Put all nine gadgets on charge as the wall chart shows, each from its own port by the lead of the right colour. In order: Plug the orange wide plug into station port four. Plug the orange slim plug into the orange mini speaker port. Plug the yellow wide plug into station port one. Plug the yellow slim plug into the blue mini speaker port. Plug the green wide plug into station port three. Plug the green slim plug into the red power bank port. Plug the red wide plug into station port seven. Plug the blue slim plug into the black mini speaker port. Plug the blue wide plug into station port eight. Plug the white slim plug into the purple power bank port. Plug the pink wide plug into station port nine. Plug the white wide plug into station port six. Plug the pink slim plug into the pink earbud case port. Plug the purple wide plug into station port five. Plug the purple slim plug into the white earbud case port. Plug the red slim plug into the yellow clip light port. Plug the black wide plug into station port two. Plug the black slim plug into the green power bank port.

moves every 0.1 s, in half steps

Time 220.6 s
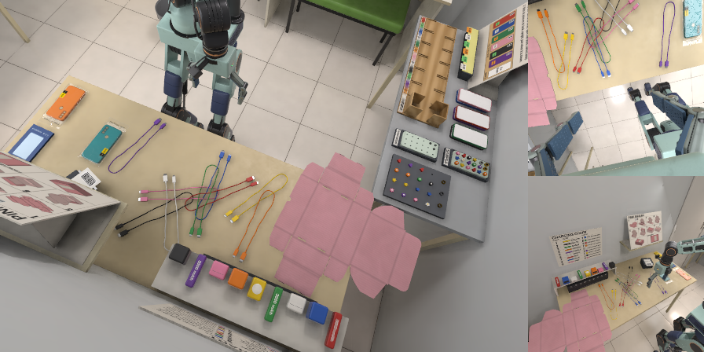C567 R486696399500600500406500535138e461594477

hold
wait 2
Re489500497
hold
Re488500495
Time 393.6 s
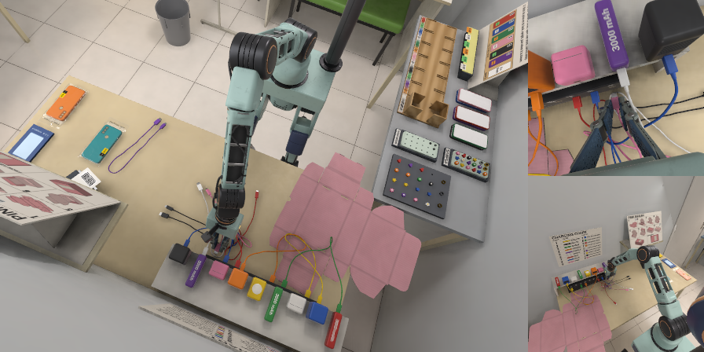C567 R490757291487594469408500538015e509633377

hold
R500502500e496502500
R499500498e496502500
Re498502501
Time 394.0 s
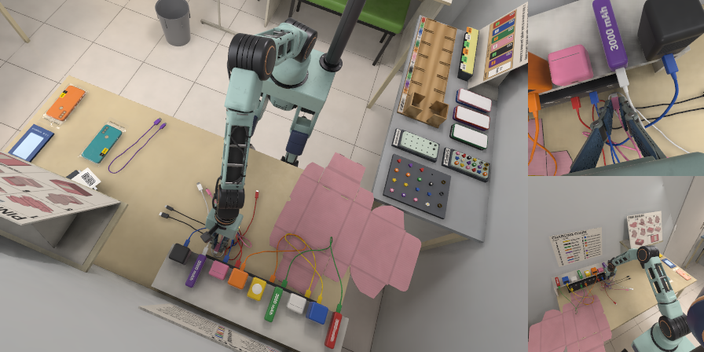C567 R490758291487594469408500538015e509633377

R500500500
hold
hold
hold
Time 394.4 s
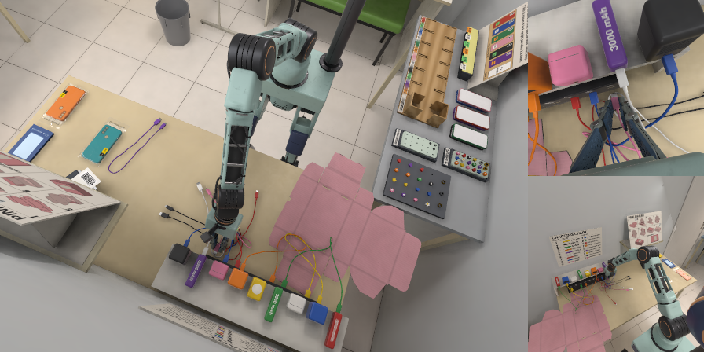C567 R490758291487594469408500538015e509633377

R501500497
R499498494
R498496492499500503500
R499496494
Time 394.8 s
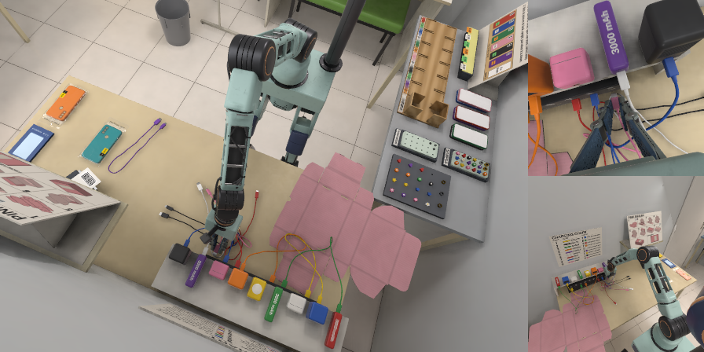C567 R489758290487594469408500538015e509634377

R498498492
R495500491
R495502491
R497500490
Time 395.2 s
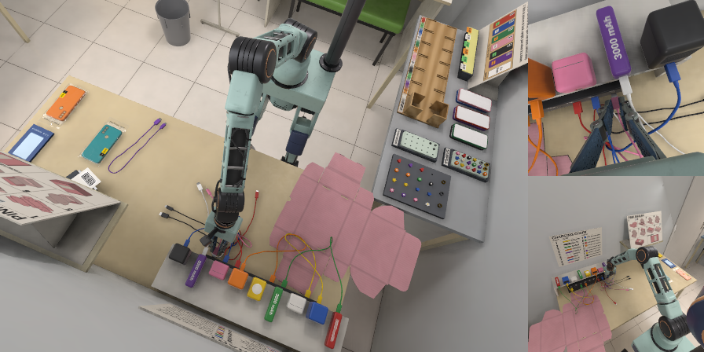C567 R489757288486594469408499538015e509635376

R496500489
R496500489
R495500487
R494500485
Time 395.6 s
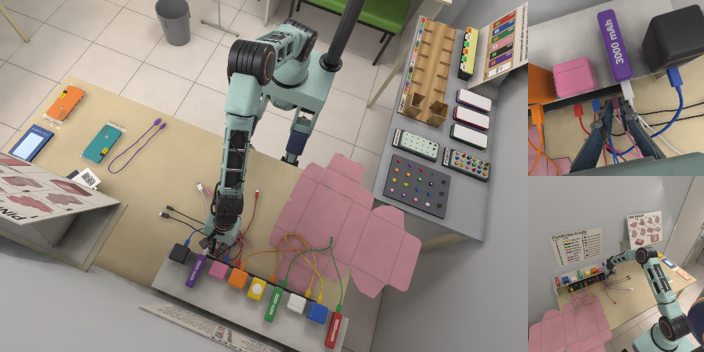C567 R488757287486594470408499538015e508636375

R493500483
R492500482
R491500480
R491500480
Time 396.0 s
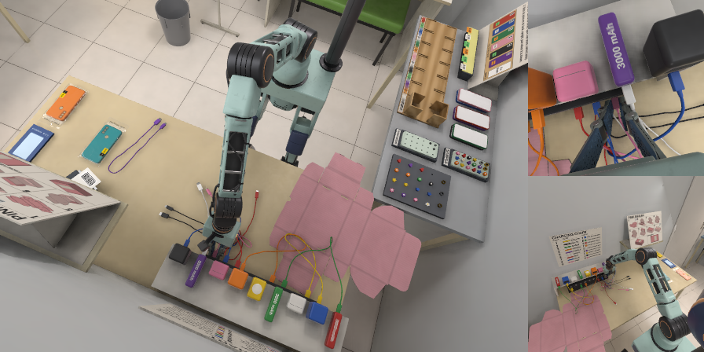C567 R488757286486595470408499538015e508638375

R499502498500500500500
R499500498497500499500
hold
R499500498
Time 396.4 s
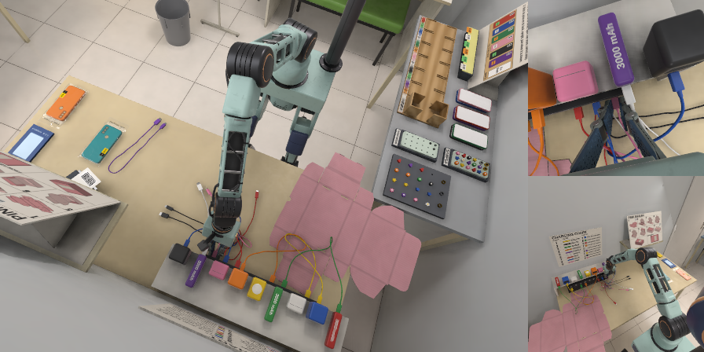C567 R488757286487594470408499538015e508637375

hold
hold
R499500498498500501515
R499500498497500502507
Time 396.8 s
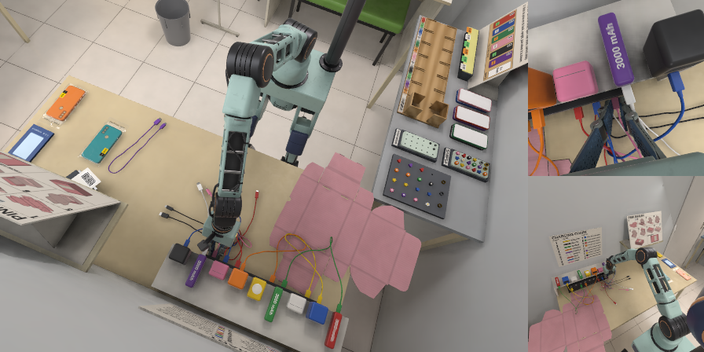C567 R488757286487594470408499538015e508637375

hold
hold
R500496504
R509484523
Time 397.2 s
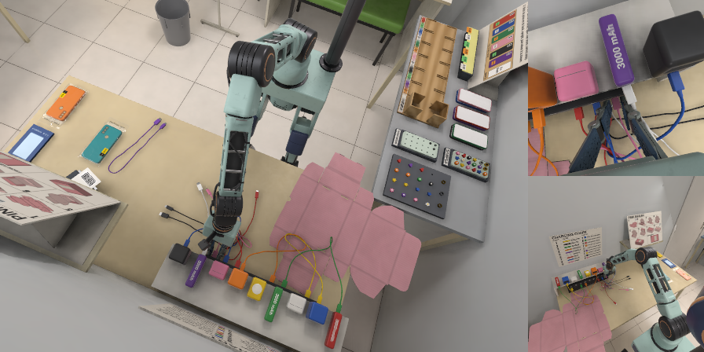C567 R488757286486594468408499538022e509636375

R518468543
R527446563
R533428578501502497500
R533414578499516498500
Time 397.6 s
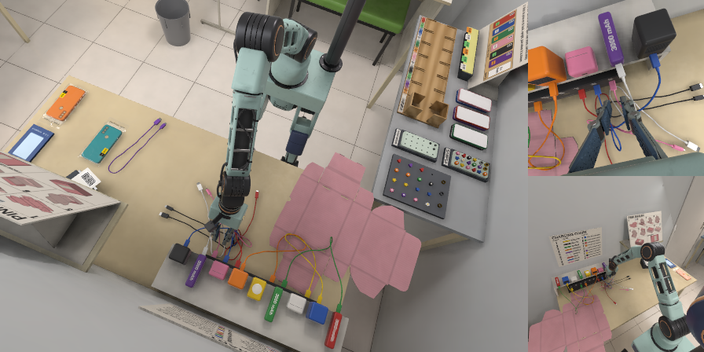C567 R493746298486594468408500539022e513622385

R529414574500532500500
R506444566498552501500
R479482563498568501500
R464504558497576502500
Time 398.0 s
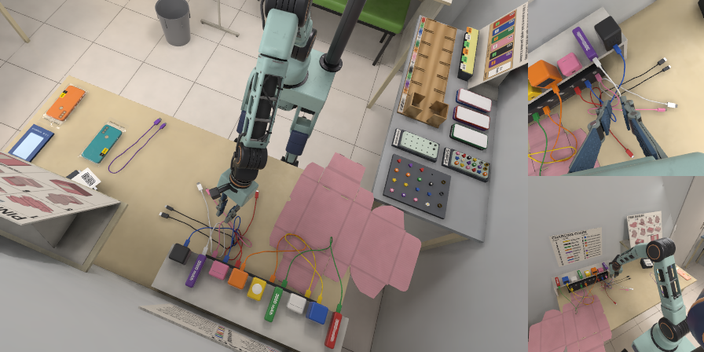C567 R494734314475593473427501569022e528609394

R460510558498580504500e551502480
R458510559499580505500e539510475
R457512557499578505500
R459514556500576507500
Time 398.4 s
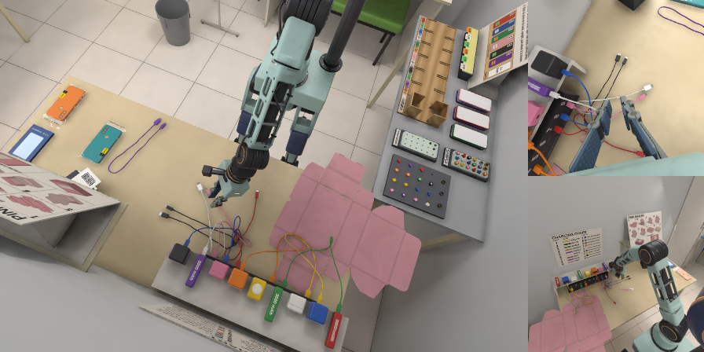C567 R484737326461592490478501598022e537610389

R459514556500576507500
R458514559501578506500
R460514558501578506500
R460520555501576506500
